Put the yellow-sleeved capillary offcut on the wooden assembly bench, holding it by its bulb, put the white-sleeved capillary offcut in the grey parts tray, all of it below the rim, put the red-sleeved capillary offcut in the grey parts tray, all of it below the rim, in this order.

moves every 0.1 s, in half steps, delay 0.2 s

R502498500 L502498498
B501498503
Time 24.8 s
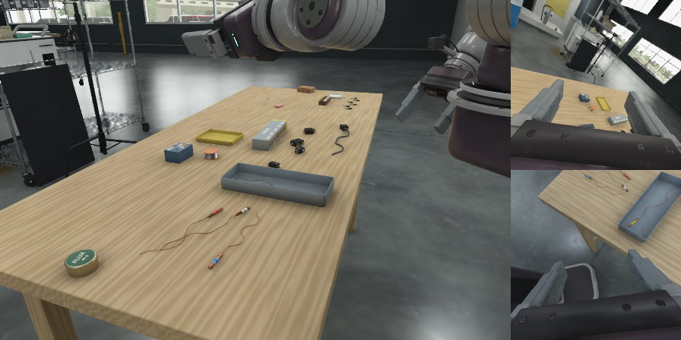C524 R587555433438573470458502591094e629444443 L489503389443508582573460555094e543433342

B504494511
B509488521
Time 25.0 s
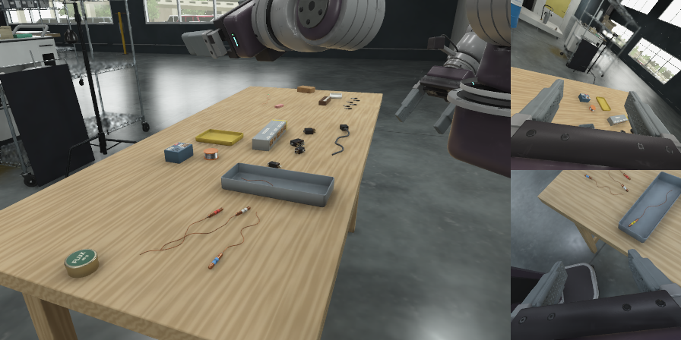C524 R587555434439573470457502590094e629444443 L489503389443508582573460555094e543433342

R504500502 B514482532
B518477543
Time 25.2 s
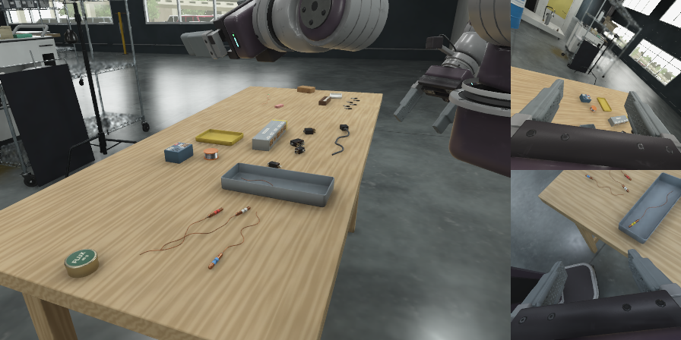C524 R586555434439573468455502589094e627444445 L489503387440508580572460557094e544433343

L505498508 B521472553
B525468561
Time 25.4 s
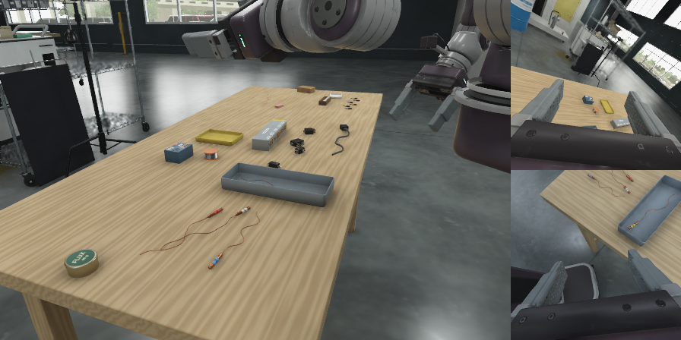C524 R584555438441573464450502586094e625444451 L490503385436508576568460561094e548433344

B529464568
B532461574
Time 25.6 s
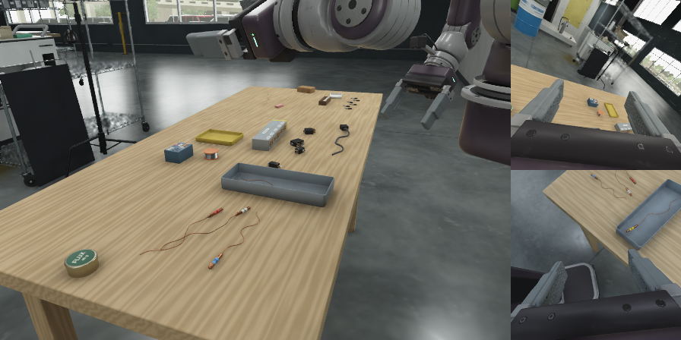C524 R580555442445573459442502582094e620444459 L491503381429508570562460567094e552433345

B533459578
B535458581
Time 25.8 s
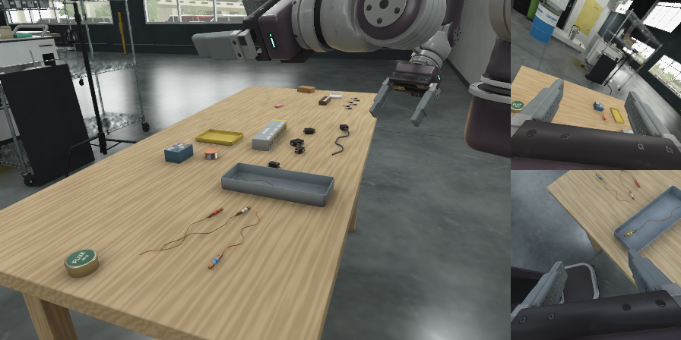C524 R575555446449573454434502575094e612444467 L493503376422508562555460573094e558433347

B536457582
B535457582
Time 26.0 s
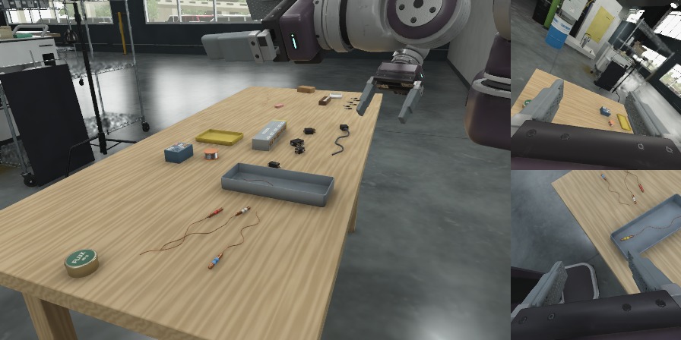C524 R569555451455573448426502567094e604444476 L496503372415508553546460579094e564433350

B534458580
B533460577
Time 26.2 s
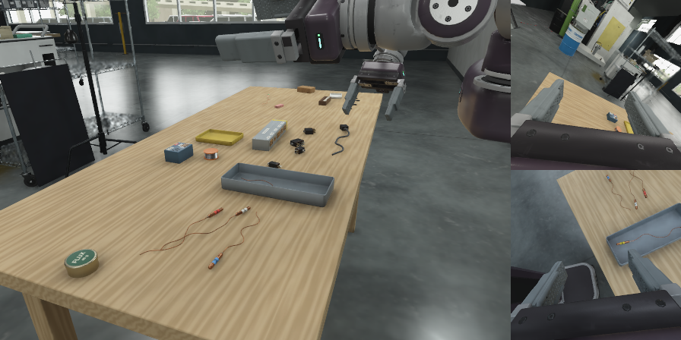C524 R562555455462573443418502557094e594444484 L499503368410508542536460584094e569433354

B531462571
B527465565
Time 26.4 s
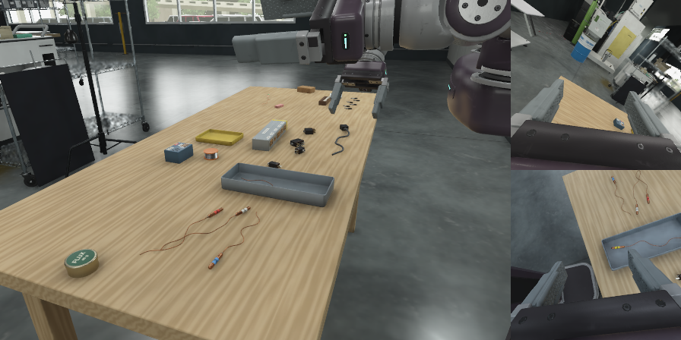C524 R556555458469573439412502548094e583444490 L503503364405508532526460588094e574433358

B524470558
B520474549
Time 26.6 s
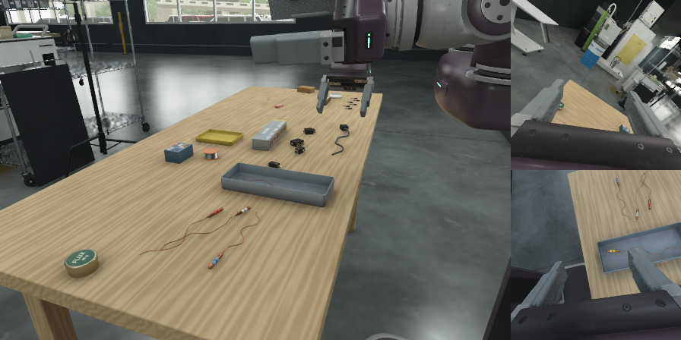C524 R549555460475573436408502539094e574444495 L506503361403508522517460590094e577433363

B516479539
B512484529
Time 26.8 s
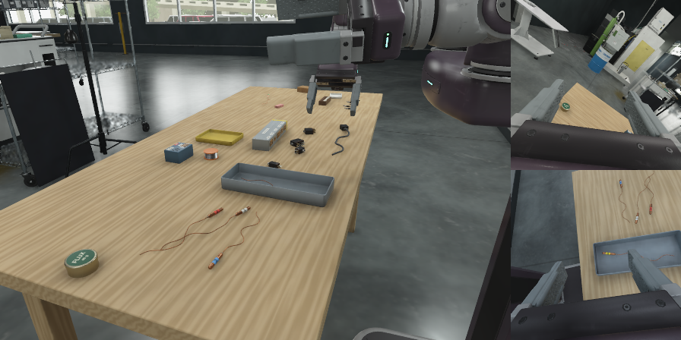C524 R545555461480573434405502532094e567444497 L509503359401508515511460591094e580433366

B508490518
hold
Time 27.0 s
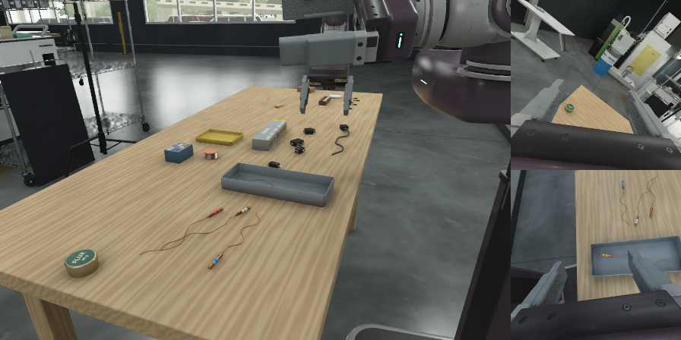C524 R542555462483573434404502527094e562444499 L511503358401508510506460592094e581433368

hold
hold
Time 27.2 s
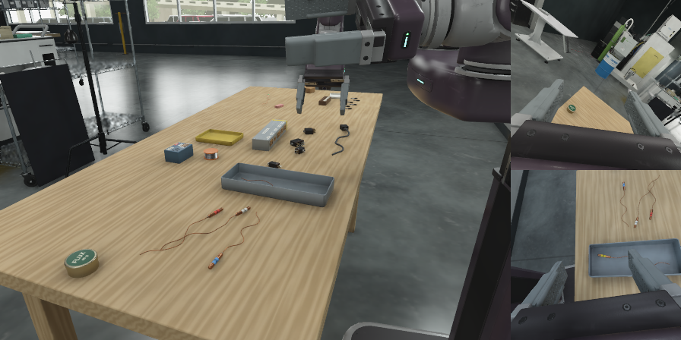C524 R541555462484573433403502526094e561444499 L511503358401508509505460592094e582433369

hold
hold
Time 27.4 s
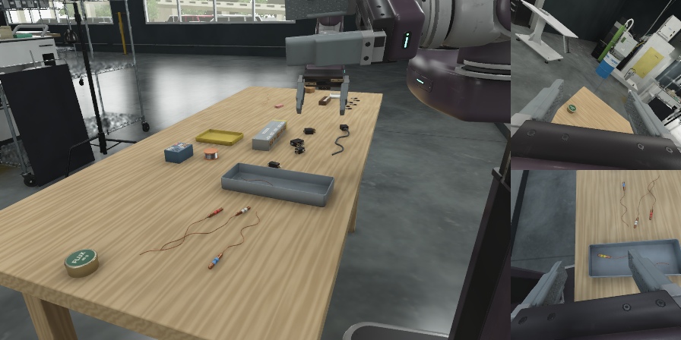C524 R541555461483573433404502526094e561444499 L511503357401508509505460592094e582433369

hold
hold
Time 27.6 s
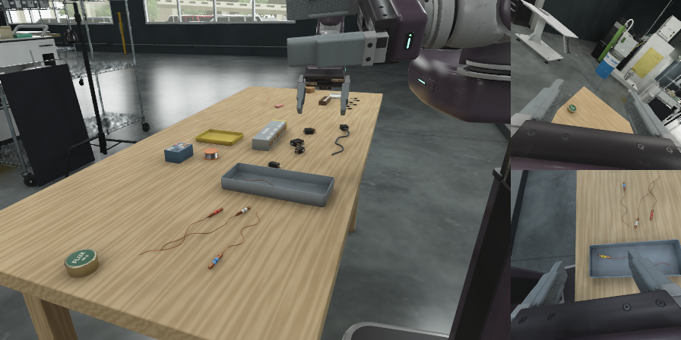C524 R541555461483573434404502526094e561444499 L511503357401508509505460592094e582433369

hold
hold
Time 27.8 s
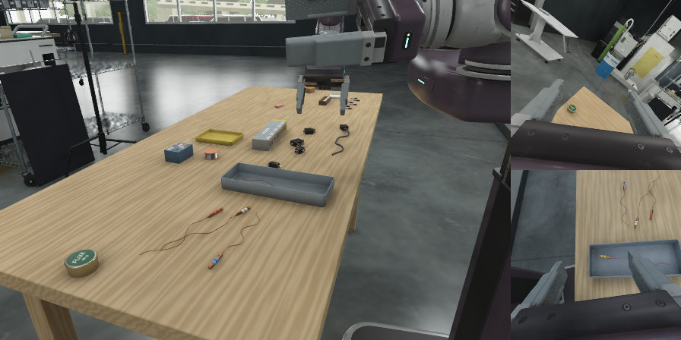C524 R541555461483573433404502526094e561444499 L511503358401508509505460592094e582433369

R501508494503514494460
R501520488509530485460
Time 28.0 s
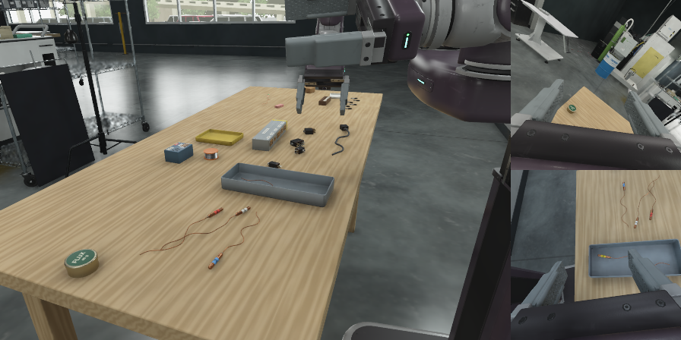C524 R541555461483573433404502526094e561444499 L511503358401508509505460592094e582433369

R501528486516544478467
R498530484519552474500
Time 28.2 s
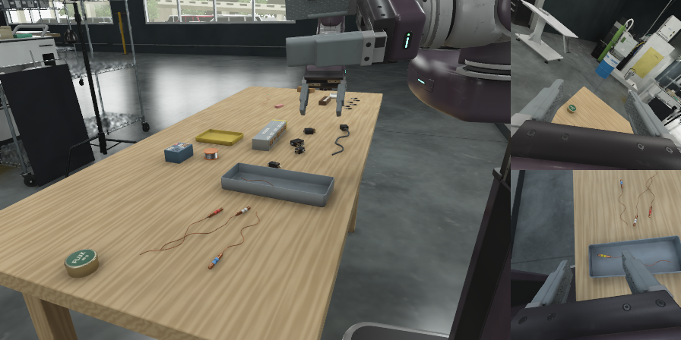C524 R541557460481575437407506536054e560445496 L511503358401508509505460592094e582433369

R500532484523558474500
R502534484526558475500
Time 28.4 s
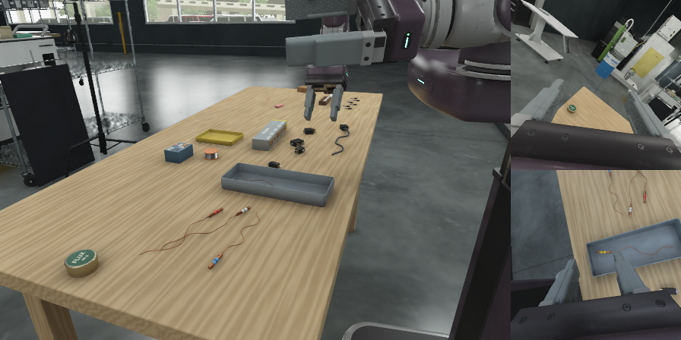C524 R540561458477582447416511553054e560444490 L511503358401508509505460592094e582433369

R502534484526558479500
R501530486523554486500
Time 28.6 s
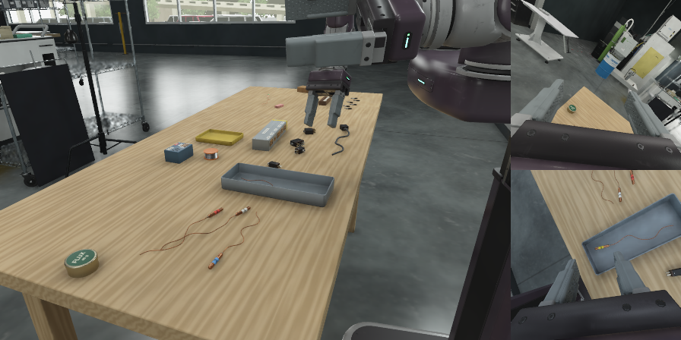C524 R540565457475588460430513571043e560444482 L511503357401508509505460592094e582433369

R501520490517540492500
R499510494512526497500
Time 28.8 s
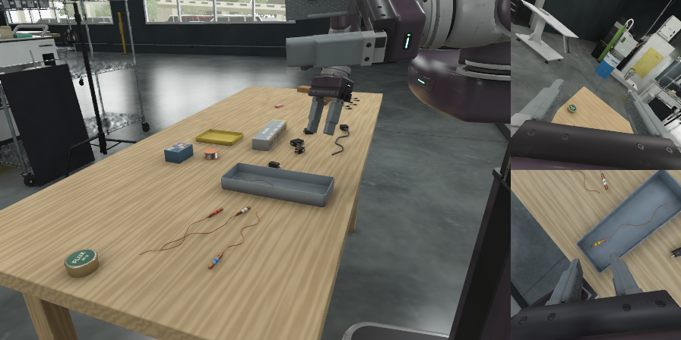C524 R540568455474592472447510584044e561446473 L511503357401508509505460592094e582433369

R500506496508518499500
R500508498508516499500
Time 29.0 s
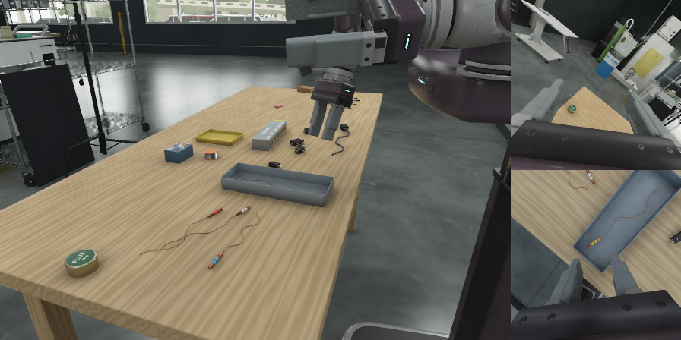C524 R540570454473594479456507589044e562446469 L511503357401508509505460592094e582433369

R500508498508516499500
R504508498508518499500
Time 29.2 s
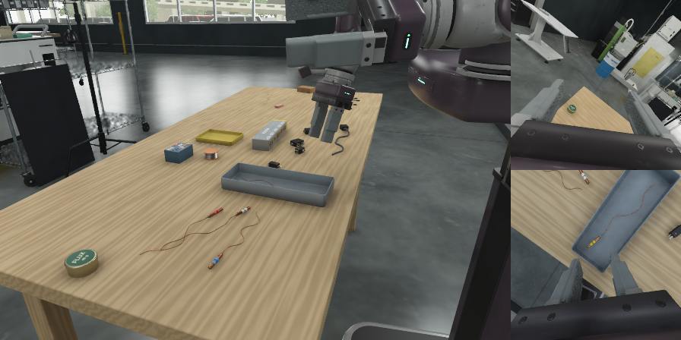C524 R540571453473595483461505592044e566447468 L511503357401508509505460592094e582433369

R510514497510524497500
R507518493516534496500e574562499 Le500500498
